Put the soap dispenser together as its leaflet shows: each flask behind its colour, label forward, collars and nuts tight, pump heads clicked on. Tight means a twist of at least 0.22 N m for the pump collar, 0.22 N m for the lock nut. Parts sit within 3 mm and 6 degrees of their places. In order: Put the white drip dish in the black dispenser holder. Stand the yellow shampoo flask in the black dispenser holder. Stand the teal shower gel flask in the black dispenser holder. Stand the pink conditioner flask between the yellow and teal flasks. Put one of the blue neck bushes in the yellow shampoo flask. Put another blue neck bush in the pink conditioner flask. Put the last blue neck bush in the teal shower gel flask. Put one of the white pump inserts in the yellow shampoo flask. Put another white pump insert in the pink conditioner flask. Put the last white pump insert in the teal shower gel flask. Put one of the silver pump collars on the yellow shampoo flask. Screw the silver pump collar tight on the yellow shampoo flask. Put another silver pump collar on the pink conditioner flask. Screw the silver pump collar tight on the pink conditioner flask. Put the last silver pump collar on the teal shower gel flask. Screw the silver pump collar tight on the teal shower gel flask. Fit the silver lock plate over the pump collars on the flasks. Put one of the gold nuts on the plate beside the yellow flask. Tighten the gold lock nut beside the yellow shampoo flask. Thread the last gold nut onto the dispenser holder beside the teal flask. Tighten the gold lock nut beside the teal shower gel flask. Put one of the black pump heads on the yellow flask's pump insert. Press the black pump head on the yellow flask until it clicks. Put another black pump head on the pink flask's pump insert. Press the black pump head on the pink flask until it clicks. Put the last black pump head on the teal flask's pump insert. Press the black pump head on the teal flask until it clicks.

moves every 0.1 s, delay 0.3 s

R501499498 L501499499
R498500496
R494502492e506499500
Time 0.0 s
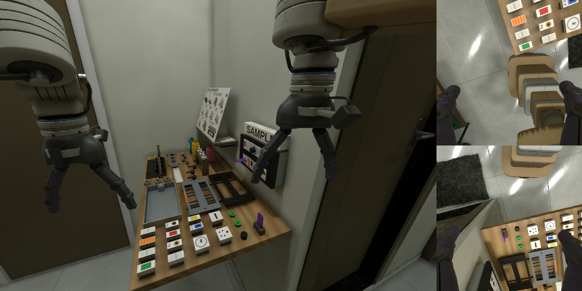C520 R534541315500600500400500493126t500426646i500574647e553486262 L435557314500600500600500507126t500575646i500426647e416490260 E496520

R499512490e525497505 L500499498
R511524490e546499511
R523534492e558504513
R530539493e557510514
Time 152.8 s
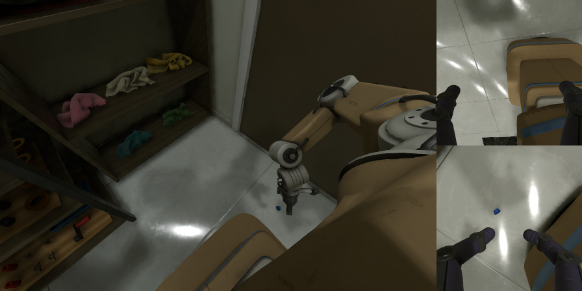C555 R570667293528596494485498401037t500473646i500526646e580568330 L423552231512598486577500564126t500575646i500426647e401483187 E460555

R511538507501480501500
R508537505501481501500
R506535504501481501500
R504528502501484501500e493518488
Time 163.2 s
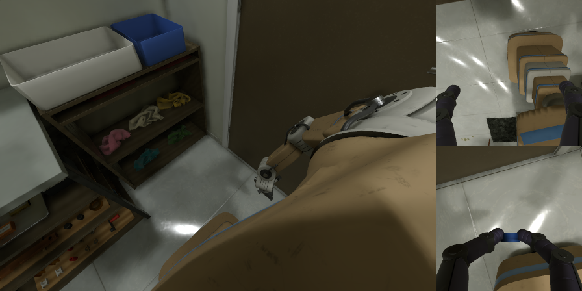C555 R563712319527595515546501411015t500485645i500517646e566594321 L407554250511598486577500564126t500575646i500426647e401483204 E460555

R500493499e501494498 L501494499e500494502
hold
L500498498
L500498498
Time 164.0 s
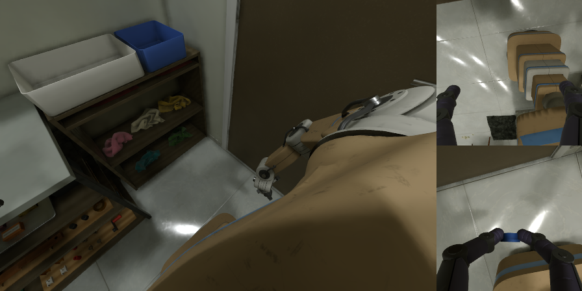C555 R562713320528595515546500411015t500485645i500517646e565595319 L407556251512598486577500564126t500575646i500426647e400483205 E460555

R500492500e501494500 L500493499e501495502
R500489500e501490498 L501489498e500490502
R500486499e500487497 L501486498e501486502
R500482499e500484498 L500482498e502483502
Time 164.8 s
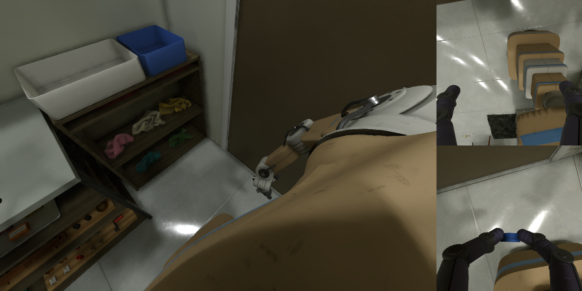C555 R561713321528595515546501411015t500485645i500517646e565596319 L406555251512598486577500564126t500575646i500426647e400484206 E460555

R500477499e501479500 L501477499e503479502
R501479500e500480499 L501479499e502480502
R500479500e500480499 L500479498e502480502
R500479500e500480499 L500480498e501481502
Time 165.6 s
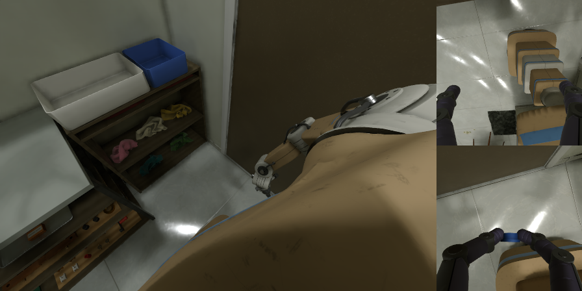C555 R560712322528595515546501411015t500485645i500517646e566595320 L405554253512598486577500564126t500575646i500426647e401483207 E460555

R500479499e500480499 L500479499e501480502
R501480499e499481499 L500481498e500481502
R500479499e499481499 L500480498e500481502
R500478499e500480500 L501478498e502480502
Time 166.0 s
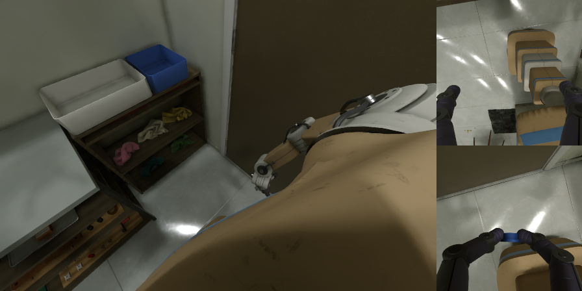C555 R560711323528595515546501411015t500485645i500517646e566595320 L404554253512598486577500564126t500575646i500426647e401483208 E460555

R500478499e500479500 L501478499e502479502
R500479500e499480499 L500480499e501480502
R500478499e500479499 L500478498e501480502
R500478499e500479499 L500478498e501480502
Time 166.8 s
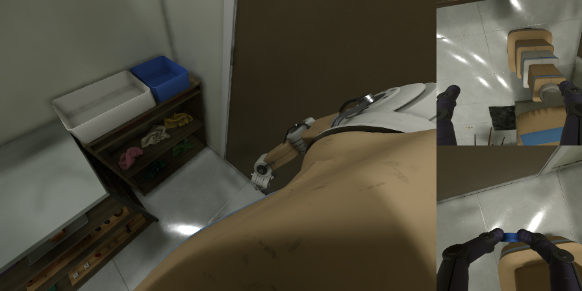C555 R559712323528595515546500411015t500485645i500517646e566595320 L404554254512598486577500564126t500575646i500426647e401483209 E460555

R500479499e499481499 L501480499e500481502
R500478499t500505498e500480499 L500479499e500480502
R501478499e500480500 L500479498e501480502
R500479499e499480500 L500480498e501481502
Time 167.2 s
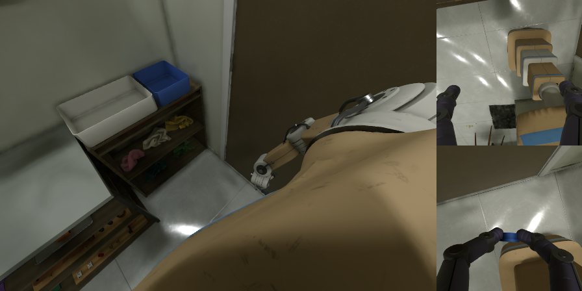C555 R559712323528595515546500411016t500484646i500516646e566595320 L404554254512598486577500564126t500575646i500426647e401483209 E460555

R500479499e500481500 L500480498e501481502
R500480499e500481499 L500480498e500481502
R501478499e500480500 L501478498e501480502
R500479499e499481499 L501480498e500481502
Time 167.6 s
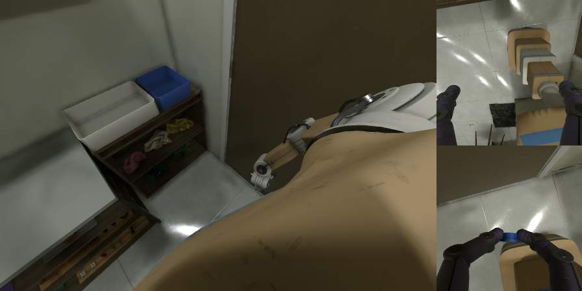C555 R559712323528595515546501411015t500485646i500517646e566594320 L404554254512598486577500564126t500575646i500426647e401482209 E460555

R500480500e499481499 L500481498e500481502
R500482499e498483498 L500483498e499483502
R500484499e496484497 L500485498e497484502
R500488499e496488497 L500489498e497488502
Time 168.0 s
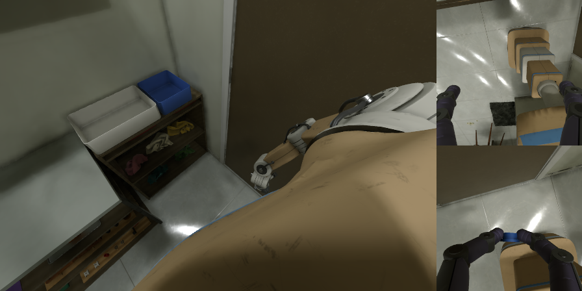C555 R559712323528595515546500411015t500485646i500517646e566594320 L404554254512598486577500564126t500575646i500426647e401482209 E460555

R500492499e499493498 L500492498e499493502
hold
hold
hold
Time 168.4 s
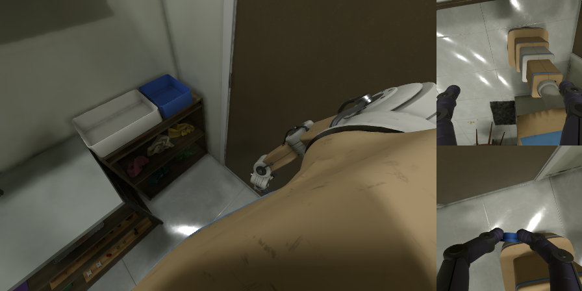C555 R559714324528595515546500411015t500485646i500517646e565596319 L403556254512598486577500564126t500575646i500426647e400484209 E460555

R494486502499504500500
R488473506499508501500
R483463509500510501500t500505498
R479455511500512501500t500506498i500491497
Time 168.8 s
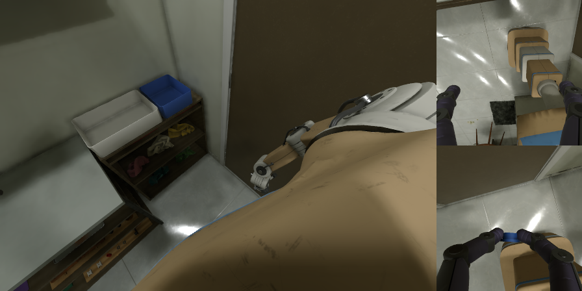C555 R558711324528595514544500410015t500485646i500517646e566594320 L403556254512598486577500564126t500575646i500426647e400483209 E460555

R476452511499514500500t500507497i500490496
R475453510499514500500t500508497i500488496
R473452509500514500500t500509497i500486495
R473453507499514500500t500510496i500485494e480485519
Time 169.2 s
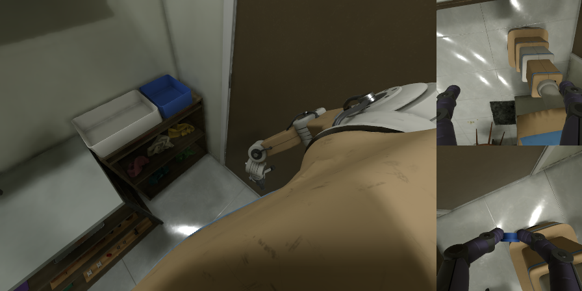C555 R551696328528596510531501405015t500485646i500517646e570589325 L403556254512598486577500564126t500575646i500426647e400483209 E460555

R471453506499514500500e473477524
R471454505499514500500e468468528
R470454505499514500500e465460529
R471454504499514499500e465457525
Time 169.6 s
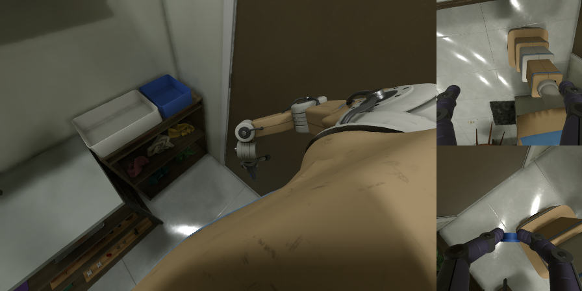C555 R538674331527596502508500400014t500486646i500516646e563580334 L404556254512598486577500564126t500575646i500426647e400483209 E460555

R469453503500514499500e466457520
R470456502500514500500e469460514
R468455502499514500500e471460510
R469458502499513500500e472465505
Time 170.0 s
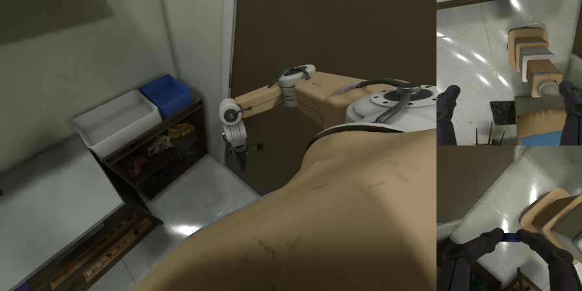C555 R527658333526596497490500400014t500486646i500516646e554567343 L404556254512598486577500564126t500575646i500426647e400483208 E460555

R473466502500511500500e476471502
R480476502500508500500e482478501
R489486500499505500500t500508497i500488495e489487500
Rt500505498i500493497
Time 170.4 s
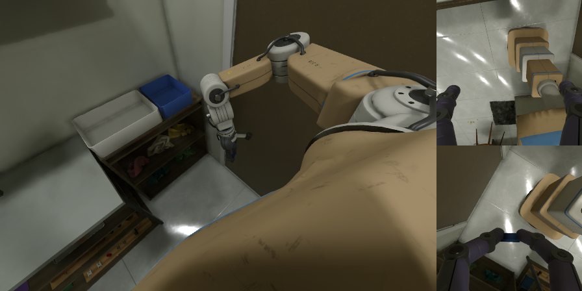C555 R513641335524597493471500404014t500486646i500516646e543551348 L404556254512598486577500564126t500575646i500426647e400484208 E460555

Rt500504499i500494498
hold
hold
hold
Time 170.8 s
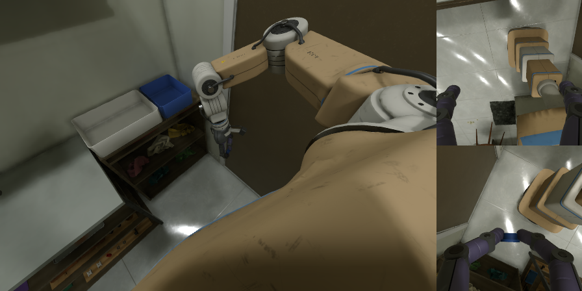C555 R509636335524597490465499406015t500486646i500517646e538544348 L404556254512598486577500564126t500575646i500426647e400483208 E460555

hold
hold
hold
B500500498
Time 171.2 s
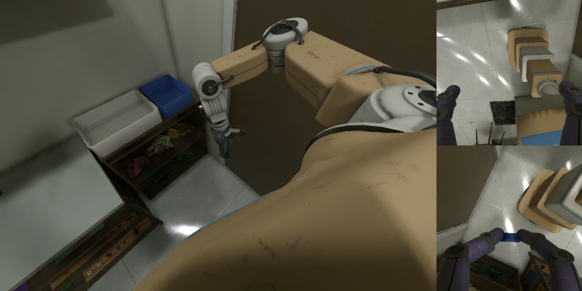C555 R509636335524597490465499406015t500485646i500517646e538544348 L404556254512598486577500564126t500575646i500426647e400483208 E460555

B499499490
B497498478
B496497467
B494496457
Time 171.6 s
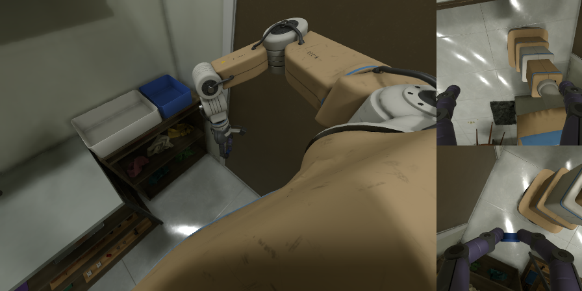C555 R509636335524597490465499406015t500485646i500517646e539544348 L404556254512598486577500564126t500575646i500426647e400483208 E460555

B493495447
B492495438
B491495433
B490494426
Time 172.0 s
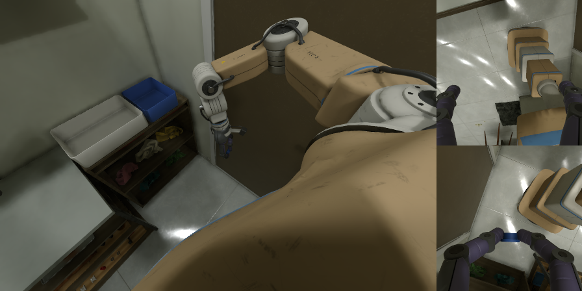C555 R509636335524597490465499406015t500485646i500517646e536544349 L404556254512598486577500564126t500575646i500426647e401483206 E460555

B490493422
B490493421
B490494422
B490494426
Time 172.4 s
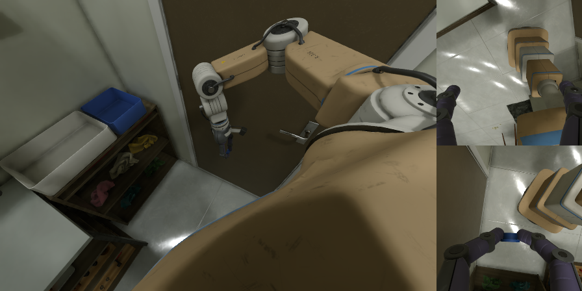C555 R509636335524597490465499406015t500485646i500517646e539544348 L404556254512598486577500564126t500575646i500426647e400483208 E460555

B490494429
B491494434
B493495442
B494496451
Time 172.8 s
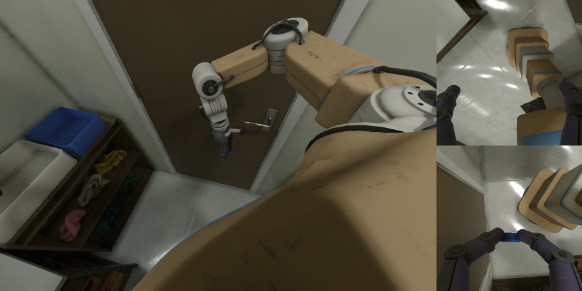C555 R509636335524597490465499406015t500485646i500517646e534544349 L404556254512598486577500564126t500575646i500426647e400483205 E460555

B495497461
B496497470
B497498482
B499499492
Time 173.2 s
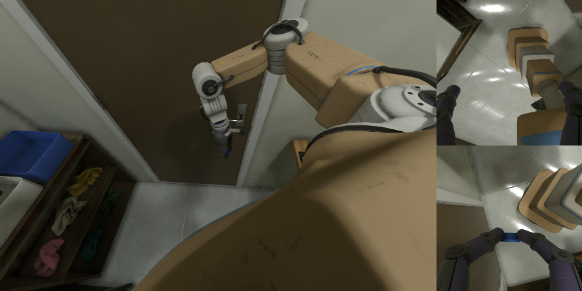C555 R509636335524597490465499406015t500485646i500517646e538544348 L404556254512598486577500564126t500575646i500426647e400483208 E460555

B502497492
B504492483
R501499500 B506486470
B508481458
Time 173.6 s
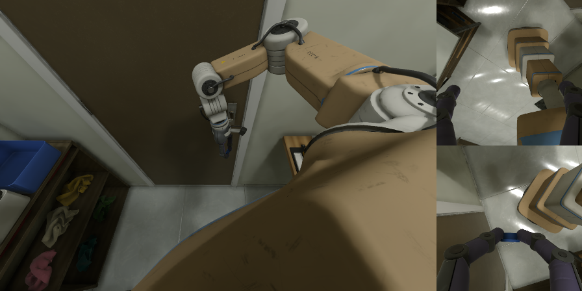C555 R509636335524597490465499406015t500485646i500517646e538544348 L404556254512598486577500564126t500575646i500426647e400483209 E460555

B510477449
B512471438
B513469433
Rt500505498i500494499 B513467428
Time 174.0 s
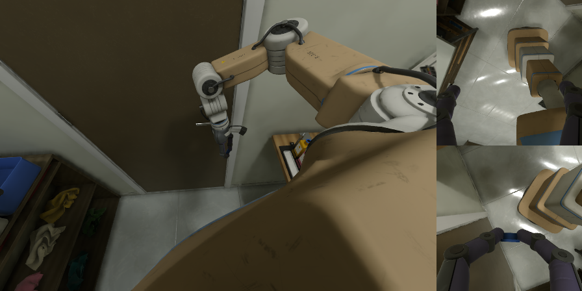C555 R510636335524597490465499406015t500485646i500517646e539544349 L404556255512598486577500564126t500575646i500426647e401483209 E460555

B514465425
B514464423
B514464423
B513467429
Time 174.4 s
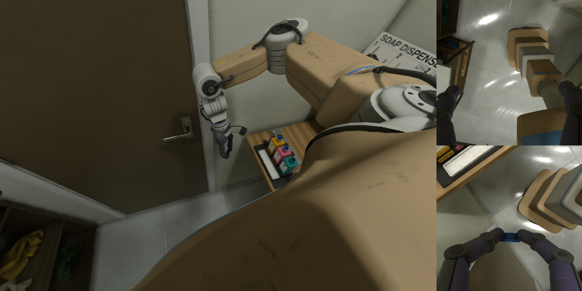C555 R509636335524597490465499406015t500486646i500517646e539544348 L404556254512598486577500564126t500575646i500426647e401483208 E460555

B512469433
B511473442
B510477450
B507482460
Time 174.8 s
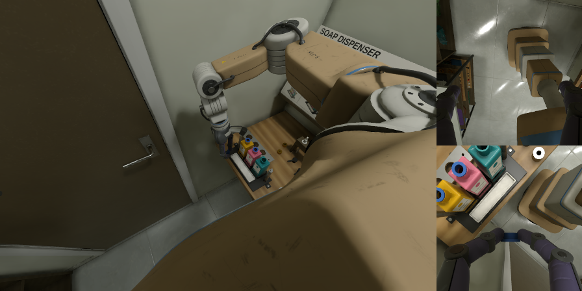C555 R509636334524597490465499406015t500486646i500518647e535544346 L404555254512598486577500564126t500575646i500426647e400483203 E460555

B505487472
B503493484
hold
hold
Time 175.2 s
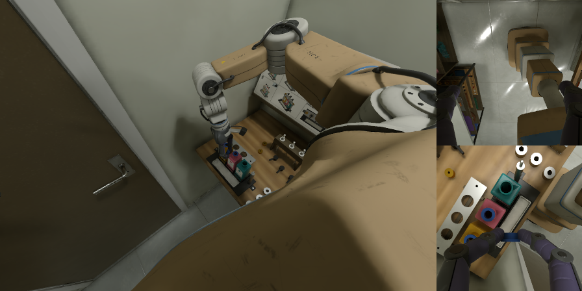C555 R509636334524597490465499406015t500486646i500518647e536544347 L404555254512598486577500564126t500575646i500426647e399483205 E460555

hold
hold
hold
R508500512502506504500e514495503 L501499499
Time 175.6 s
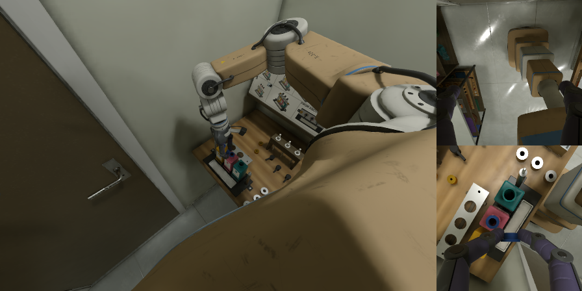C555 R509635335524597490465499406015t500486646i500518647e538544348 L404556254512598486577500564126t500575646i500426647e400483208 E460555

R514502524504512509500e538494504
R520504534507517514500
R525505542510521516500i500492497
R526507545512523516500t500505498i500490496
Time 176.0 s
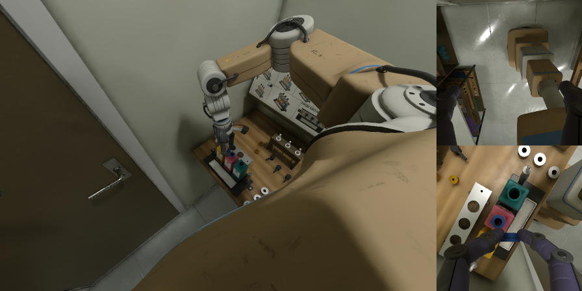C555 R511636339519598491460500409015t500486646i500518647e542543348 L404556254512598486577500564126t500575646i500426647e400483208 E460555

R525508545513523515500t500507497i500489495
R525510545514524514500t500508497i500488495
R524512543516523513500t500509496i500487495
R523516543518524511500t500510496i500485495
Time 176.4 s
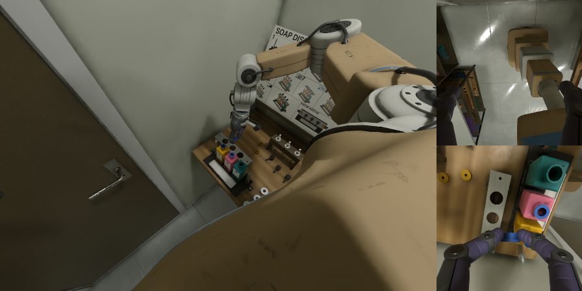C555 R521641360494600506430499428015t500486646i500517646e571545346 L403556254512598486577500564126t500575646i500426647e399484208 E460555

R523519542518524510500
R521524539519523509500
R519530536520523507500
R516538529520523505500e480532502
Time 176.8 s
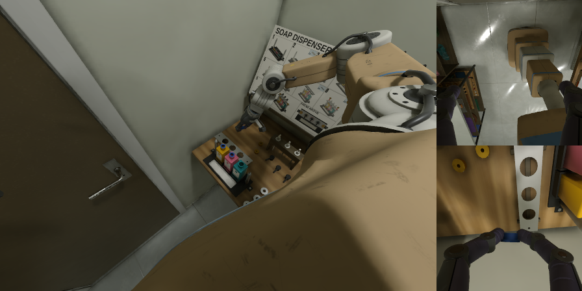C555 R530647378485594529412500453014t500486646i500517646e582547342 L403556254512598486577500564126t500575646i500426647e399484208 E460555

R512543522520523504500e468541502
R506540513519520502500
R502535504515516501500
R499526498509509500500
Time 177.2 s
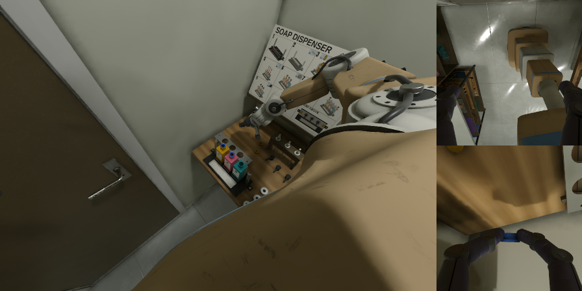C555 R538661393492581558401501486014t500486646i500516646e580556340 L403556254512598486577500564126t500575646i500426647e399483208 E460555

R499519496504504500500
R499515497
R499512498t500508497i500488495
R499507497t500505498i500493497
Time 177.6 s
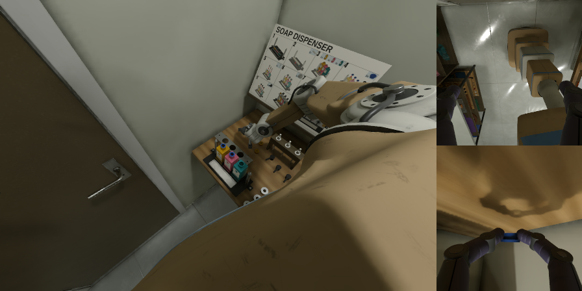C555 R540674397504570571400500505014t500486646i500516646e567573338 L403555254512598486577500564126t500575646i500426647e400483208 E460555

Rt500503499i500494498
hold
hold
R500498499
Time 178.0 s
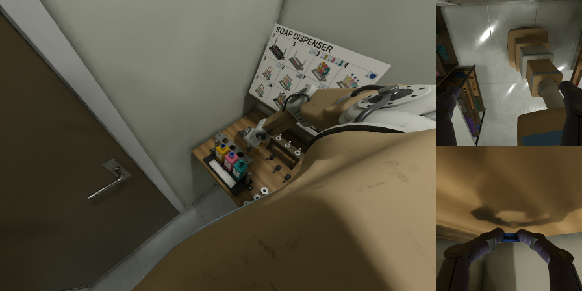C555 R539679396504570572400500506015t500486646i500517646e563578336 L403555254512598486577500564126t500575646i500426647e400483208 E460555

hold
hold
R500500498
R500501498
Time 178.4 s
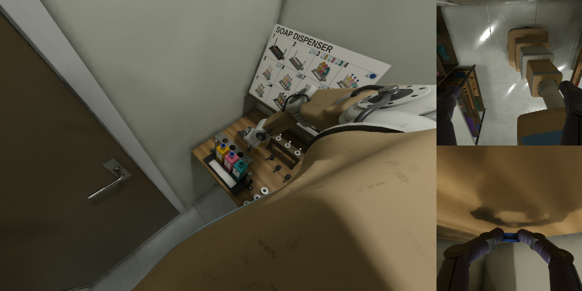C555 R539679396504570572400500506015t500485646i500517646e563578336 L403555254512598486577500564126t500575646i500426647e400483208 E460555

R500501498
R500501498
R500501498
R499501499
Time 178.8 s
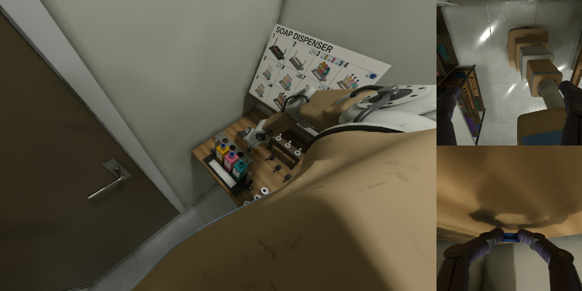C555 R540680396504570572400500506015t500485646i500517646e563579335 L403555254512598486577500564126t500575646i500426647e400483208 E460555

R500498499t500505498i500492497
Rt500506498i500491497
hold
hold
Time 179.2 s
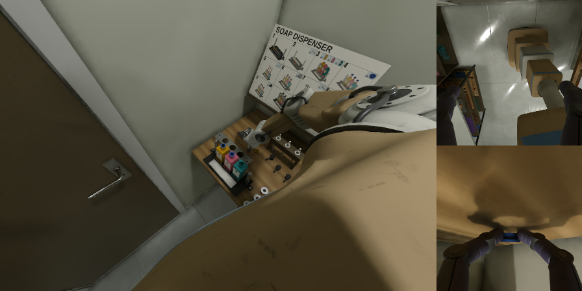C555 R539681396504570572400500506015t500485646i500517646e562580335 L403555254512598486577500564126t500575646i500426647e400483209 E460555

hold
hold
Rt500505499i500493498
Rt500502499i500497499
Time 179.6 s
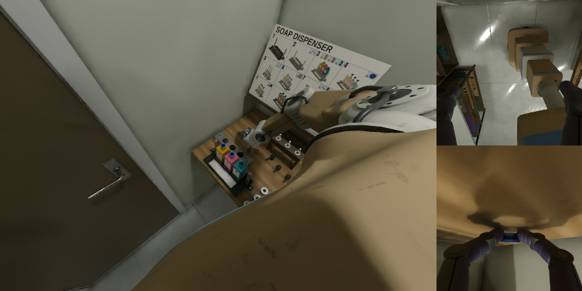C555 R540681396504570572400500506015t500486646i500517646e562579335 L403555254512598486577500564126t500575646i500426647e400483208 E460555

Rt500499500i500501500
Rt500497500i500503500
Rt500495500i500505500
Rt500488500i500510500
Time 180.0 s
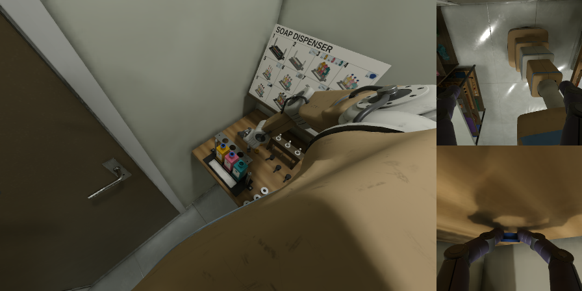C555 R540681396504570572400500506016t500485646i500517646e562579335 L403555254512598486577500564126t500575646i500426647e400483208 E460555

Rt500487500i500507500
Rt500488500i500504500
Rt500492500
Rt500498500
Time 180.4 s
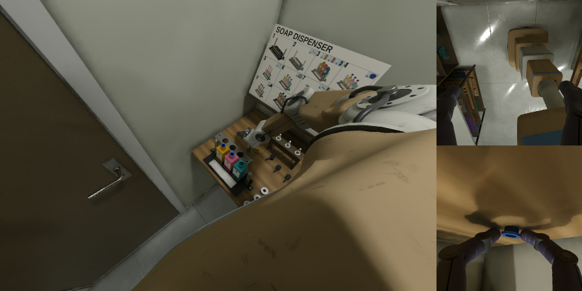C555 R540681396504570572400500506030t500478646i500524646e562579335 L403555254512598486577500564126t500575646i500426647e400483208 E460555

R500497498t500507499i500493498
R500491497t500513498i500487497
R500485496t500513497i500484495
R500484496497500500500t500499501i500505502
